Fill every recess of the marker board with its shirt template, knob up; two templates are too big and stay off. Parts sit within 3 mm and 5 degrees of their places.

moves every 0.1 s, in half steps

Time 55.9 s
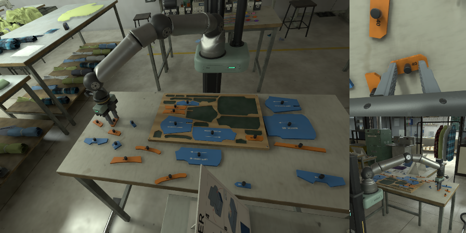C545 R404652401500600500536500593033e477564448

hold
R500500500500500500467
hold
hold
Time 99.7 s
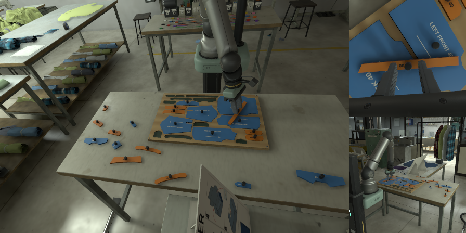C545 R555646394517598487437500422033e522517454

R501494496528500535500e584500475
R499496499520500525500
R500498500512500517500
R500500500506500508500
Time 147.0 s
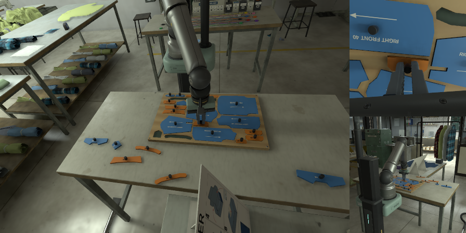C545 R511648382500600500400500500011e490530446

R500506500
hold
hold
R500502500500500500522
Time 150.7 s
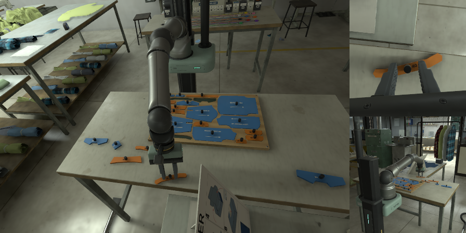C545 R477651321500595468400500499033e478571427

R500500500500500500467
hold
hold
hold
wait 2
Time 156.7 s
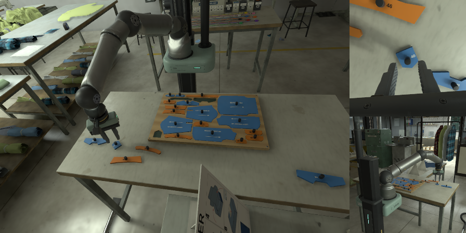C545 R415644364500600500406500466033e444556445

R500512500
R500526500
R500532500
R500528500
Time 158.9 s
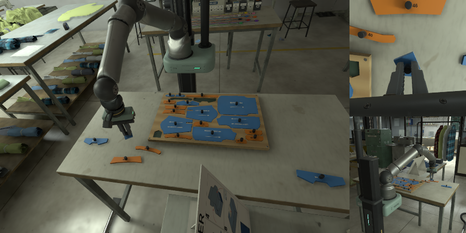C545 R432640367500600499400500496010e452544448

R612496519501560499500
R608504518500556500500
R596512515500550500500
R574520513501538499500
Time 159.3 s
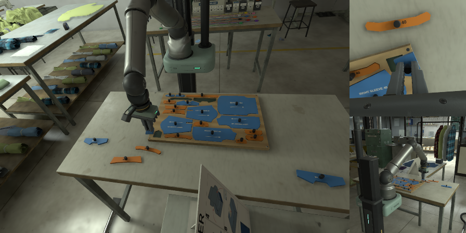C545 R458641372500600499409500540010e466534448

R548528507501526499500
R524528504500514500500
R509522503
hold
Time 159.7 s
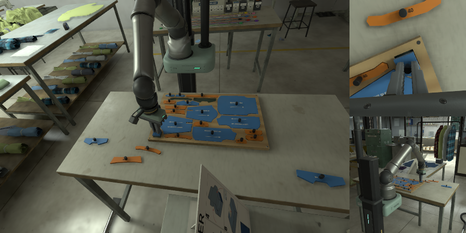C545 R462646373500600500413500549010e470535446

hold
R500500500
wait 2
R500504500
R501510499
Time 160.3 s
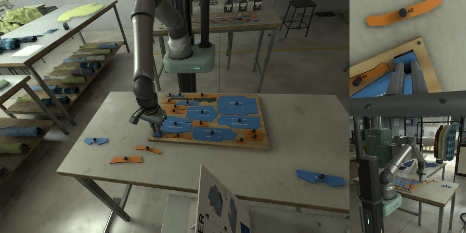C545 R462646373500600500412500548010e469535446

R501512499
R500510500
R499508501
R500506500
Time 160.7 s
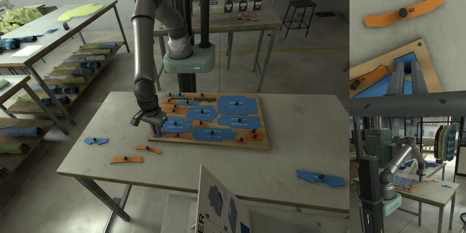C545 R462649372500600500412500548010e469536445

hold
hold
R500502500500500500523
hold
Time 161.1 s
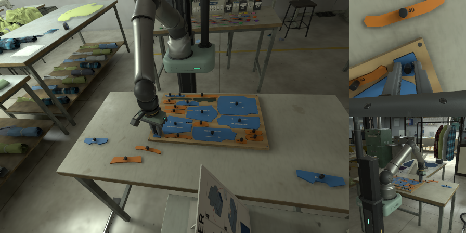C545 R462649372500600500412500548019e469536445

hold
hold
R499494499
R498484496500498500500
R494472489500490500500
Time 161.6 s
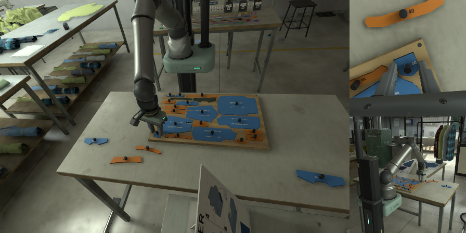C545 R462648372500600500412500548033e469536445

R485464478500480500500
R477468461500466500500
R468482447500454500500
R466498443500450500500
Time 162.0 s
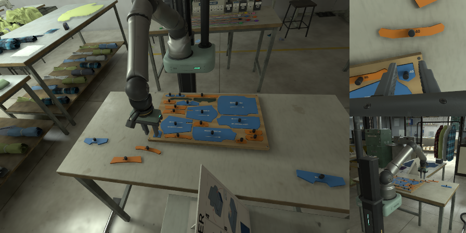C545 R458641364500600500403500525033e466540444

R471510450500456500500
R478516462500468500500
R488514478500482500500
R494508492500492500500
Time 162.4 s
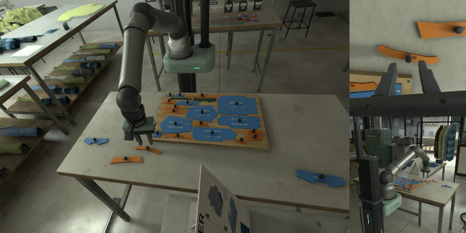C545 R453643356500600500400500501033e463551439

R498504496
R499502499
hold
hold
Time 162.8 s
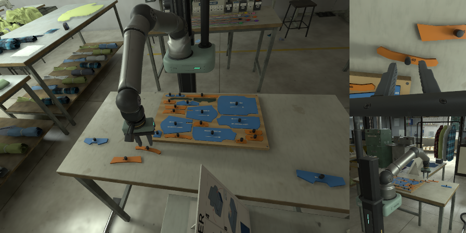C545 R452644355500600500400500499033e463551438

R500512500
R500524500
R501530501500498500500
R500528500
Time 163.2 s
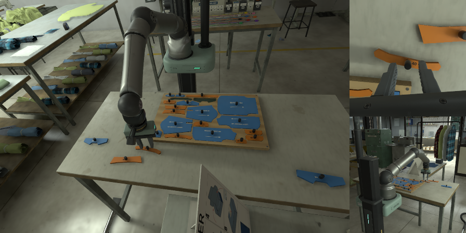C545 R453649355500600500400500498033e462553437

R500520500
R500512500
R500506500
hold
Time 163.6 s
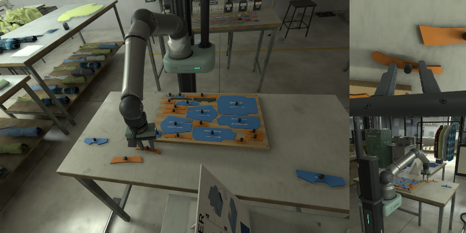C545 R452652355500600500400500498033e462555437

hold
R500500500500500500467
R500500500
hold
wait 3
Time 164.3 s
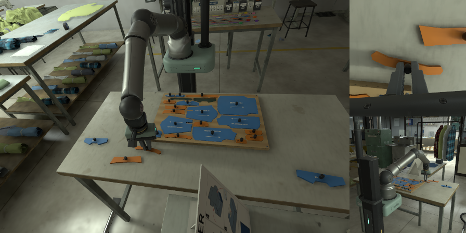C545 R452652355500600500400500498011e462555437

hold
hold
R503486503
R504470507
R512456525e495452526
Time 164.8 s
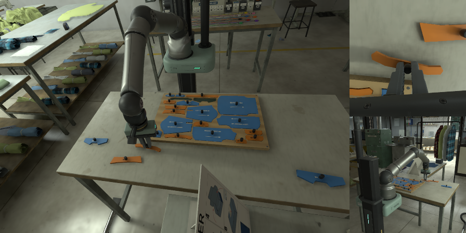C545 R453647357500600500400500498010e463552438

R521450545500498500500
R535454567500496500500
R544468584500496500500
R549484597500496500500
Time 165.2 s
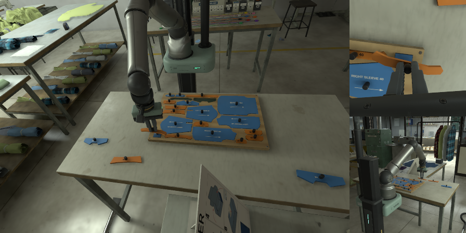C545 R461639372500600499400500496010e464535448

R550496601501494499500
R553500601503494500500
R553500601503494500500
R553500601501494499500
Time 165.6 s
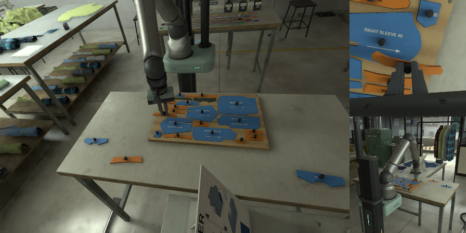C545 R471639392500600500400499492010e469520460

R552500602501496499500
R552498602500496500500
R552498599500494500500
R547500592501494499500
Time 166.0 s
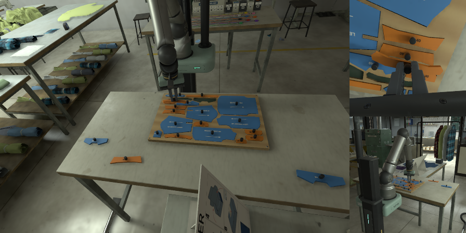C545 R483639415500600499401500488010e476510472

R543502583
R534506563503498500500
R522510543501496501500
R510520521
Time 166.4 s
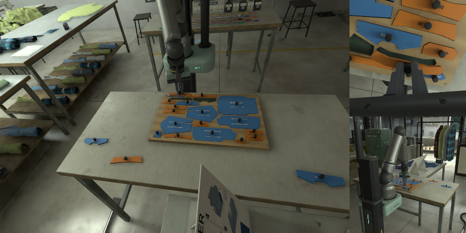C545 R490641430500600500401499485010e481506478

R504528507
R500528500
R500520500
R500510500
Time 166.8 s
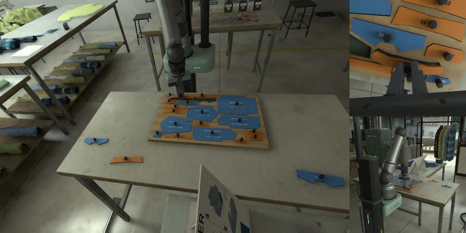C545 R490646430500600500401500485010e481508474

hold
hold
hold
R500506500
R500510500
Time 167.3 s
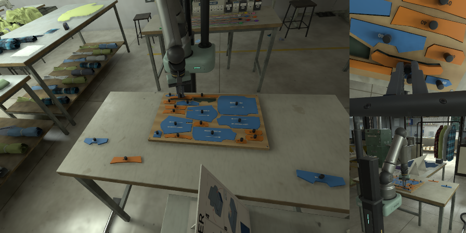C545 R490647430500600500401500485010e481509473

R500510500
R500510500
R500508500
R500506500
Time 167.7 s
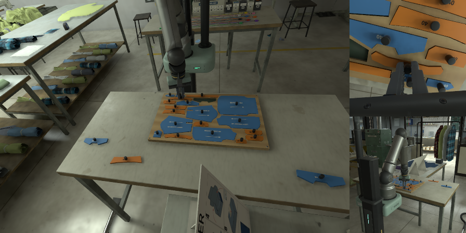C545 R490649430500600500401500485010e481510471

R500502500
hold
hold
R500502500500500500523
hold
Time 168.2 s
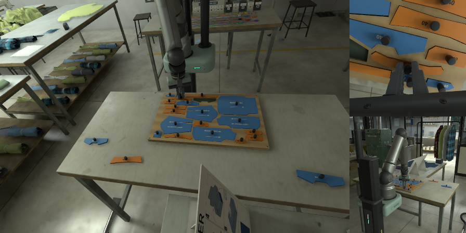C545 R490649430500600500401500485025e481510471

hold
hold
R499494499
R496484496
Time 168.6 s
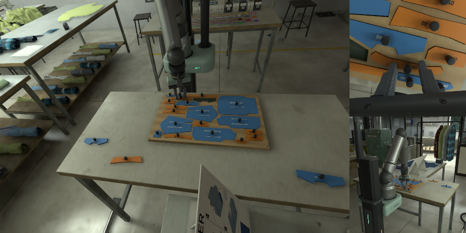C545 R490648430500600500401500485033e481510471

R481472490
R463464481
R438468466e459498519
R414478451
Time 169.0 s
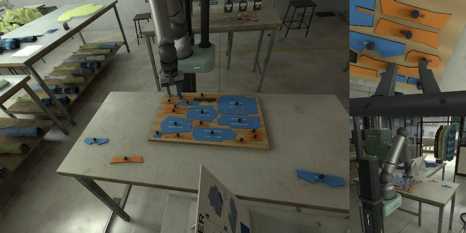C545 R480641424500600500401500485033e476508475

R397488443
R390494439
R388500437
R387502436
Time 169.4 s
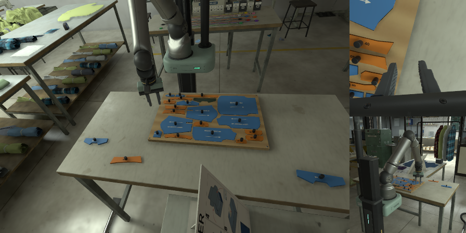C545 R459640412500600500401500485033e463514472

R387500436
R386500437
R386500437
R386500437
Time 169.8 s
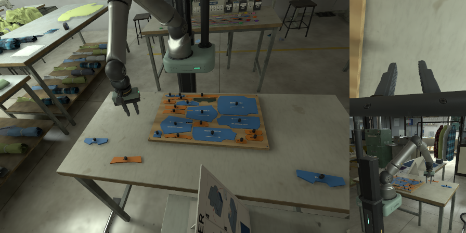C545 R433640398500600500401500485033e450525466

R388500437
R387502436
R390502436
R388504437
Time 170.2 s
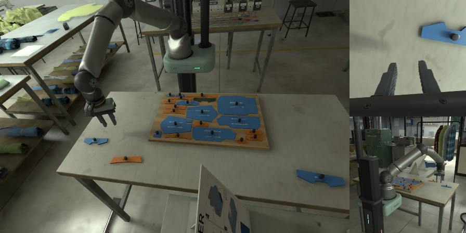C545 R406640382500600500401500485033e440541458

R400510443
R418516452
R444518466
R467514479
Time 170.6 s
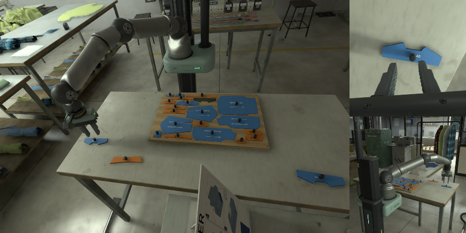C545 R390643373500600500401500485033e434563450

R484508490
R496504496
hold
hold
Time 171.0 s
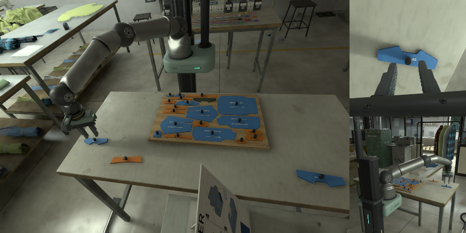C545 R389644372500600500401500485033e434567448

hold
R499512499
R499524499
R500530500
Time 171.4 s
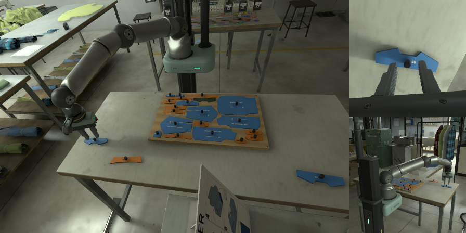C545 R388648372500600500401500485033e434569448

R501528501
R500522500
R500514500
hold
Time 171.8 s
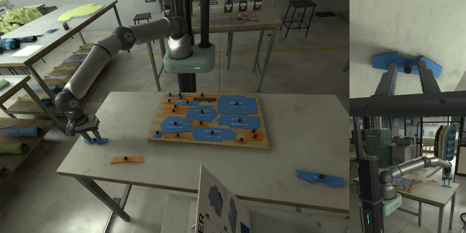C545 R389652372500600500401500485033e434571448

hold
hold
R500500500500500500467
hold
hold
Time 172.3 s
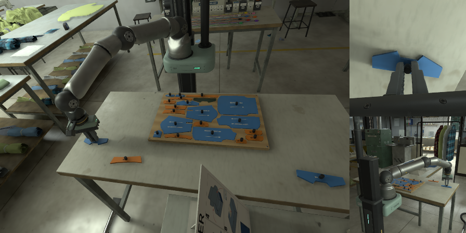C545 R389652372500600500401500485010e434571448

hold
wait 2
R503486500
R509470503
R527456509
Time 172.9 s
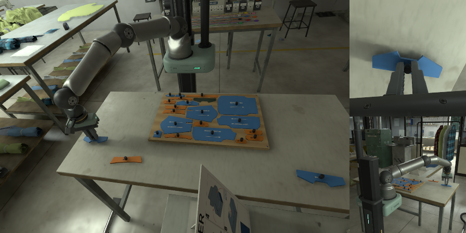C545 R389649373500600500401500485010e434568448

R548450519
R573454528500502500500e515398536
R593468536e523398539
R607484542501502499500
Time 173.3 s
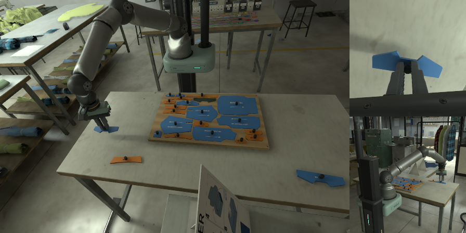C545 R404640378499600499401499486010e438546456

R614494543
R614500543
R611500543500502497500
R614500543
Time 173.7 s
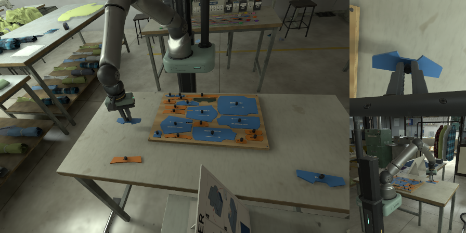C545 R432639389500600499401500487010e448530461

R614500543501502499500
R614500543
R611500543
R611500543500502500500
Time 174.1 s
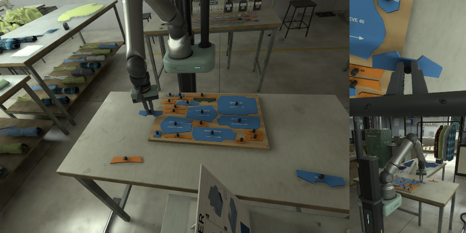C545 R457639399500600500401500488010e460520465

R613500542
R613498542
R611498543501502499500
R611500543
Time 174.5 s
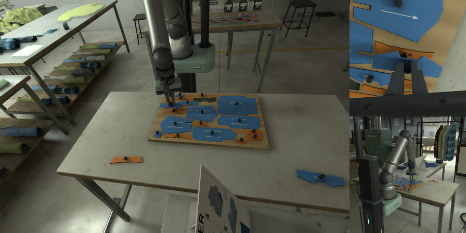C545 R479639407500600500401500490010e473513468

R611500543
R613500542500502500500e548486510
R611500540
R604504539
